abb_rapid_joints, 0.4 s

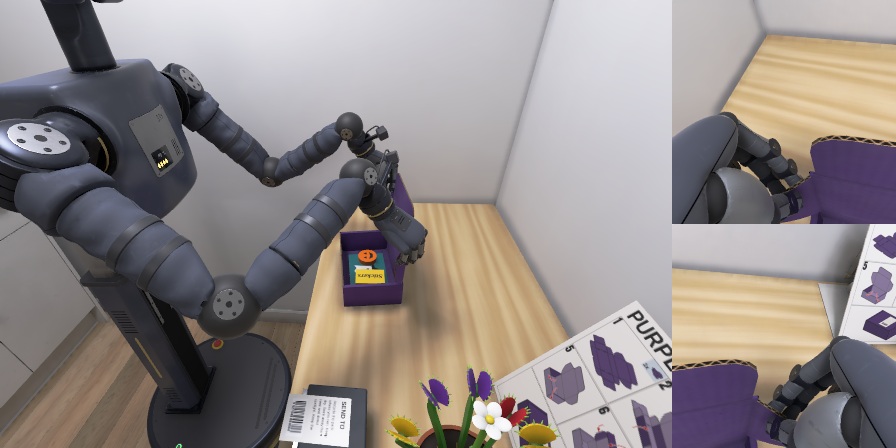R joints 52 18 -52 89 25 -89 87, 629 -60 196, 4 35 -93, 84 -52 -16, 0, tips 15 40 124, 21 52 125, 5 53 125, -13 52 122, -27 50 110. L joints 32 13 -16 99 7 -96 61, 615 189 197, 9 -35 -93, -78 -61 16, 0, tips 16 -41 124, 24 -53 125, 5 -53 125, -12 -53 122, -28 -51 110. Torso joints 787. Base. Camera 512 -621 660, -5 82 -57, 100 3 -4
T_ROB_R: MoveAbsJ [51.7,17.7,-51.6,89.0,24.6,-88.8,86.6], vmax, fine, tool0;
T_ROB_R: g_MoveTo 0.0;
T_ROB_R: Set_thumb [15.2,40.3,123.8];
T_ROB_R: Set_index [21.2,52.5,124.8];
T_ROB_R: Set_middle [4.9,53.0,124.9];
T_ROB_R: Set_ring [-13.1,52.4,121.5];
T_ROB_R: Set_little [-27.2,50.3,109.6];
T_ROB_L: MoveAbsJ [32.4,12.8,-16.0,98.6,7.3,-96.2,61.4], vmax, fine, tool0;
T_ROB_L: g_MoveTo 0.0;
T_ROB_L: Set_thumb [16.0,-40.8,124.2];
T_ROB_L: Set_index [23.9,-53.0,124.7];
T_ROB_L: Set_middle [4.9,-53.4,124.8];
T_ROB_L: Set_ring [-12.5,-52.6,121.9];
T_ROB_L: Set_little [-27.6,-51.3,109.6];
Set_torso [787.3];
Set_base [0.0,0.0,0.0];

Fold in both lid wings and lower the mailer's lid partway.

T_ROB_R: MoveAbsJ [50.9,12.4,-50.7,87.6,18.1,-99.1,103.1], vmax, fine, tool0;
T_ROB_R: Set_thumb [19.0,68.1,110.2];
T_ROB_R: Set_index [19.6,36.9,117.3];
T_ROB_R: Set_middle [5.0,45.1,120.7];
T_ROB_R: Set_ring [-11.4,47.1,119.9];
T_ROB_R: Set_little [-27.9,51.1,109.6];
T_ROB_L: MoveAbsJ [34.2,12.1,-21.4,98.2,2.0,-103.9,82.2], vmax, fine, tool0;
T_ROB_L: Set_thumb [18.7,-70.3,109.8];
T_ROB_L: Set_index [20.2,-38.5,118.0];
T_ROB_L: Set_middle [5.0,-46.4,121.5];
T_ROB_L: Set_ring [-11.7,-47.2,119.8];
T_ROB_L: Set_little [-27.5,-51.2,109.6];
Set_torso [788.8];
